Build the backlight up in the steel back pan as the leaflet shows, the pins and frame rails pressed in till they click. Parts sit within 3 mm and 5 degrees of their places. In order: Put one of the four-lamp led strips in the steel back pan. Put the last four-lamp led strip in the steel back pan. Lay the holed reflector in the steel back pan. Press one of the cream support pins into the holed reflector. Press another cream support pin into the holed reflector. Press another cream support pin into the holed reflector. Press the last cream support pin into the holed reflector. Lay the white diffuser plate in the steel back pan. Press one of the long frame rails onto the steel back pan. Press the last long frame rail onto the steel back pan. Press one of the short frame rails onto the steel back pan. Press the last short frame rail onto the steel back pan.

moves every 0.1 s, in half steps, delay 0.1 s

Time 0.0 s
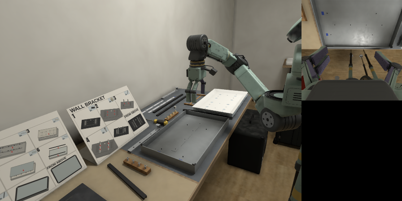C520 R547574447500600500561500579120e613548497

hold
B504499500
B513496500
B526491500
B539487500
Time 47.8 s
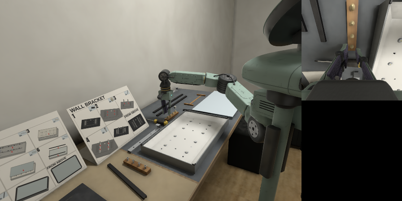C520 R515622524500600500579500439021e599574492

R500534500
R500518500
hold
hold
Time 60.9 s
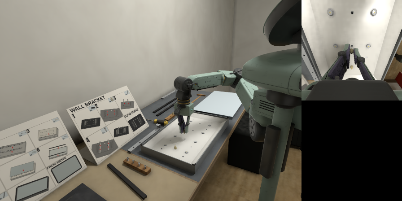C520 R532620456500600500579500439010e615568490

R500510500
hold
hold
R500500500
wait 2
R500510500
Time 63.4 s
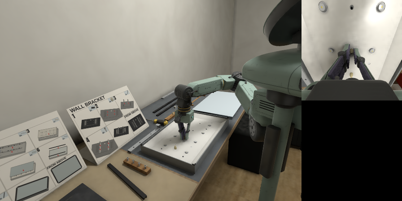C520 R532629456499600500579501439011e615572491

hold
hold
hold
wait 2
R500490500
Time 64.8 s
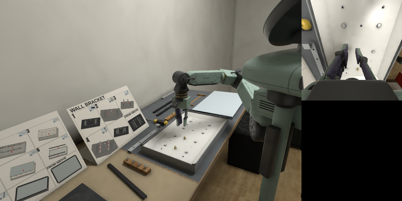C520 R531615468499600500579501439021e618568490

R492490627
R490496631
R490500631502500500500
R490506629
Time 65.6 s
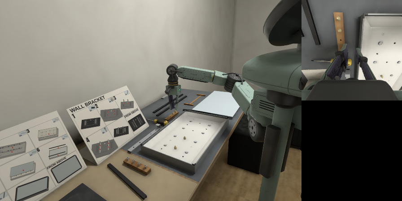C520 R528614522500600499579499439021e610573492

R495528572504500499500
R496522541
R497516519
R497510505
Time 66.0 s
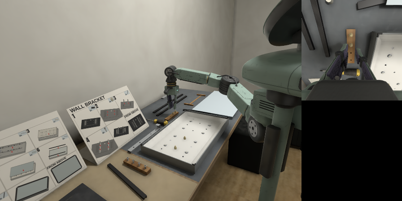C520 R527619538500600499579499439021e603576493

R498504500
hold
hold
hold
R500512500
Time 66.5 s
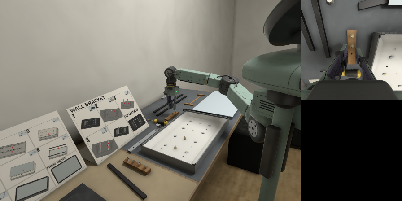C520 R527620538500600500579500439021e603577493

R500526500
R500540502
R500544500
R500534500
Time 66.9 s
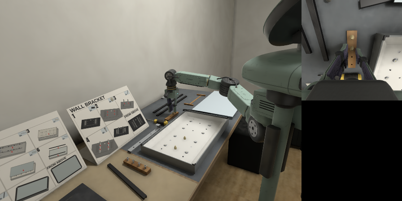C520 R527626539500600500579500439021e603579493

R500518500
R500508500
hold
hold
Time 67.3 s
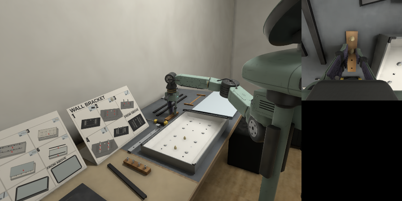C520 R527630539500600500579500439021e604581494

R498500500500500500479
hold
R500500500
hold
hold
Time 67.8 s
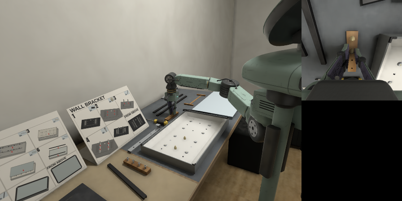C520 R526630539500600500579500439012e604582494

hold
hold
hold
R500490500
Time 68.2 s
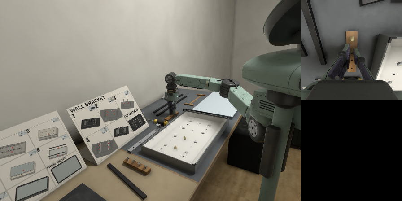C520 R527630539500600500579500439010e604582494

R500480500
R500462500
R499448496
R505438483
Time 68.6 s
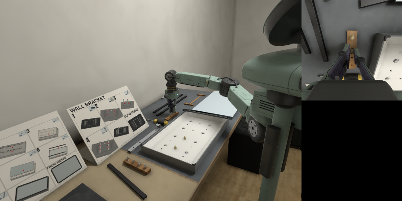C520 R527624539500600500579500439010e604579493

R511442466
R521450440
R527464417
R536474395
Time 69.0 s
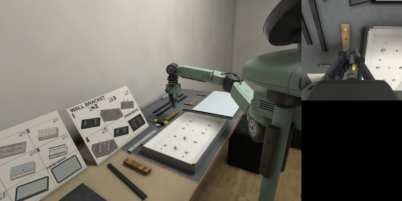C520 R530613529500600501579501439010e608573492

R542486380
R542496378
R541502376
R542508378
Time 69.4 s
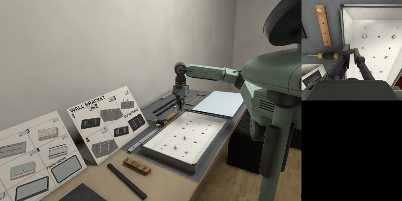C520 R538610504500600502579502439010e623570489

R539516385e543508489
R535526399
R526536421
R516540449
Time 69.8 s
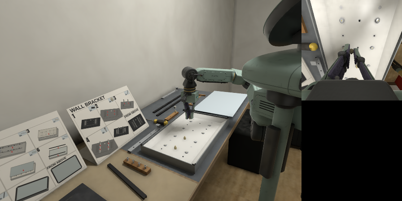C520 R546614481500600502579501439010e634571486

R508538474
R502530489
R500520498
R500510500
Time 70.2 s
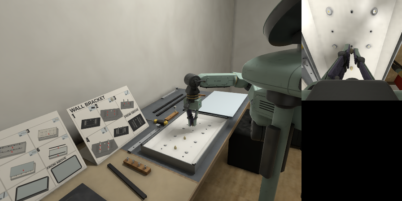C520 R547621475500600500579500439010e636574486

hold
hold
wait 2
R500510500
R500520498
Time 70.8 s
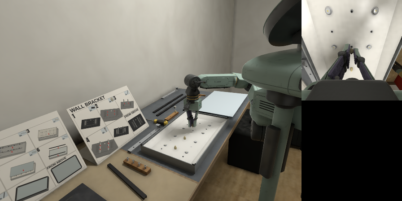C520 R548622476500600500579500439010e636574486

R500522498
R500520500
R500518500
R500518500
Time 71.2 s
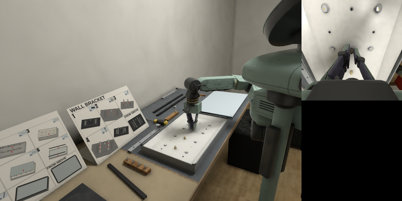C520 R548627475500600500579500439010e636576487

R500516500
R500516500
R500516500
R500514500
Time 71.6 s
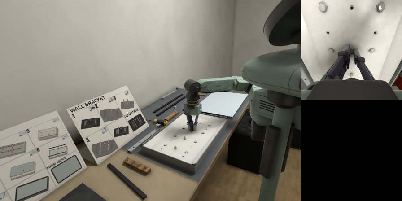C520 R548629475500600501579500439010e637578487

R500508500
R500506500
R500502500
hold
R500500500
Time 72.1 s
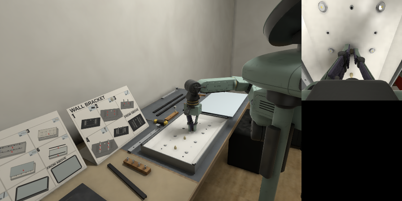C520 R548629475500600500579500439010e637578487

hold
hold
R500500500500500500515
R500500500500500500511
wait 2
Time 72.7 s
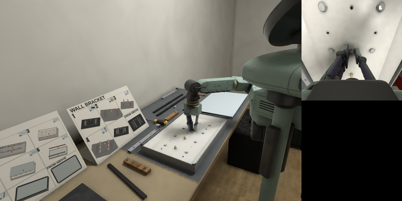C520 R548629475500600500579500439020e637578487

hold
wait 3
R500492500
R500480500
R499464504
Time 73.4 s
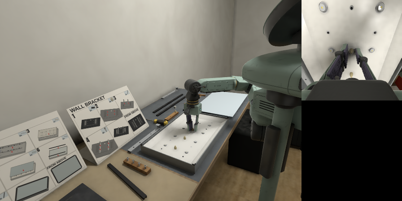C520 R548629475500600500579500439021e637578487

R496452513
R491446534
R487450557
R481462588
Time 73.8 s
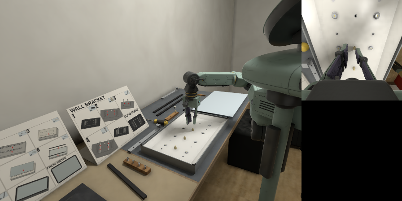C520 R546618481500600500579500439021e635573486

R477474609
R471486624500500500500
R472494628e453488509
R470502632e448478506
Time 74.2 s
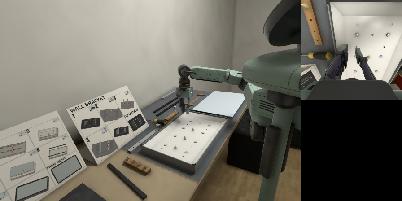C520 R541613505500600499579499439021e629572488

R472506630
R472514628
R474522617
R478526595
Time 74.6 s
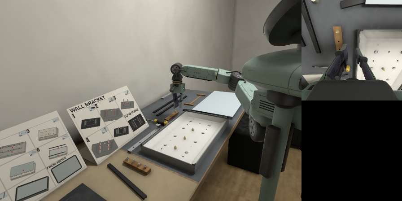C520 R536614529500600498579499439021e615571491

R485526569
R490522542
R496518523
R497510509
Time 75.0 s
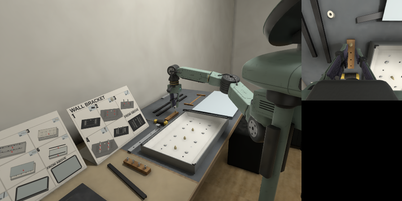C520 R532619545500600499579499439021e603574492

hold
hold
hold
hold
R500512500
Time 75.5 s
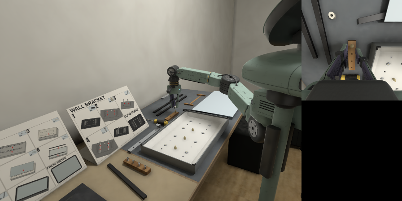C520 R532620546500600500579500439021e603575492

R500526500
R500540500
R500546498
R500536498
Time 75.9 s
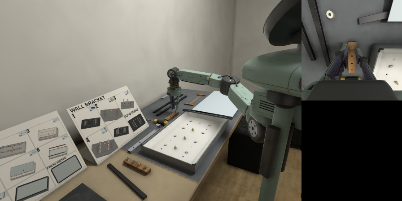C520 R532625546500600500579500439021e604577493

R500518500
R500506500
hold
R500500500500500500479
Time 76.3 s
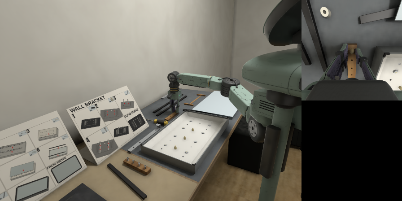C520 R532630546500600500579500439021e605580493

hold
hold
hold
hold
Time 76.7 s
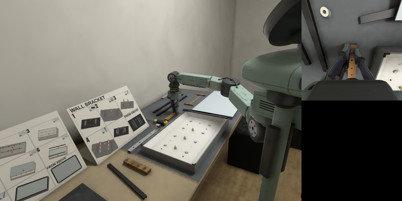C520 R532630546500600500579500439011e605580493

hold
hold
hold
R500492500
R500480500
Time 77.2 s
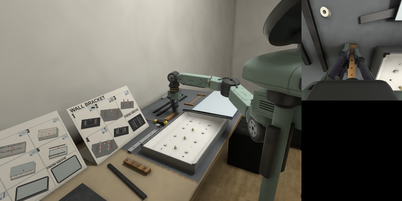C520 R532630546500600500579500439010e605580493

R500464500
R502452498
R506444489
R513442478
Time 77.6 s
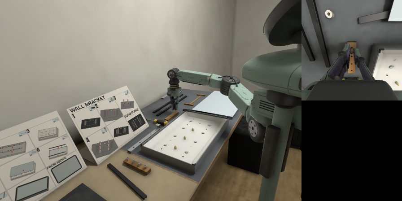C520 R532623546500600500579500439010e604576493

R528450457
R540464435
R552476417
R560486404
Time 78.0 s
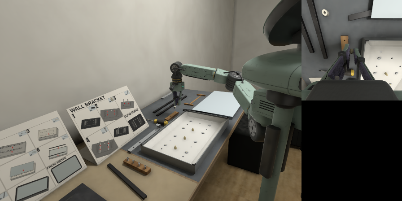C520 R537612537500600501579501439010e613570491

R565494397
R566500394
R565508397
R558516406
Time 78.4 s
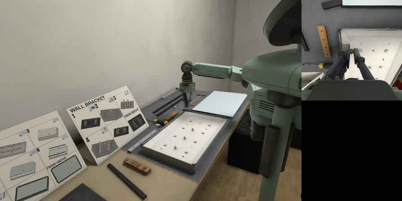C520 R551610515500600502579501439010e635568485

R548528420
R539536437
R522538462
R511536482
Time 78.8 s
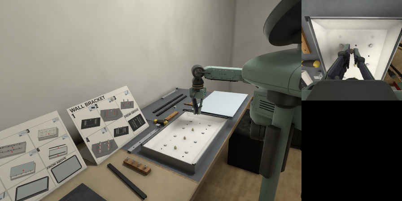C520 R561616498500600501579501439010e649570479

R503530493
R502520498
hold
hold
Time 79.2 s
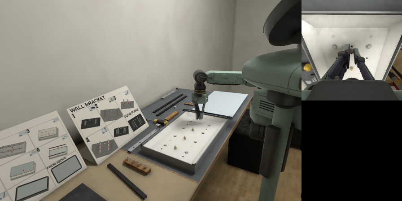C520 R563622495500600500579500439010e651573479

hold
hold
hold
R500510500
R500520500
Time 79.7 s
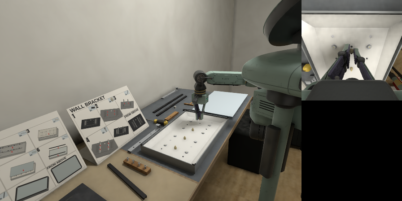C520 R563622495500600500579500439010e651573479

R500522500
R500520500
R500518500
R500518500
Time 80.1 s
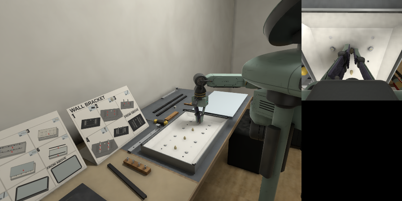C520 R563627495500600500579500439010e651575479

R500516500
R500516500
R500516500
R500514500
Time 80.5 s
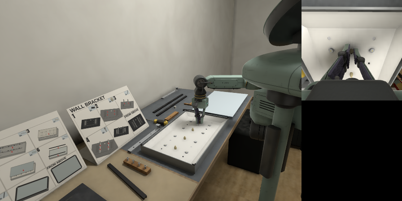C520 R563629495500600500579500439010e651577480

R498508500
R498504500
R500502500
R500500500
hold
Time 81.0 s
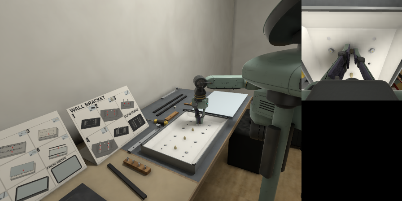C520 R563629495500600500579500439010e651577480

hold
R498500500500500500514
R498500500500500500511
hold
hold
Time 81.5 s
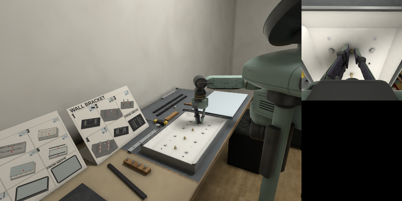C520 R563629495500600500579500439018e651577480

hold
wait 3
R500492500
R502480500
R504466499500500502500
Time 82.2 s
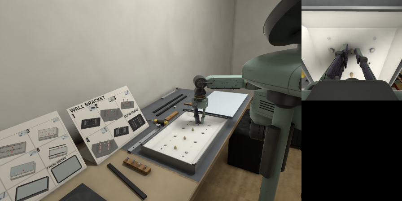C520 R563629495500600500579500439021e651577480

R509454503501500504495
R523450515505500507500
R542450524512500514493
R566458536518500524500
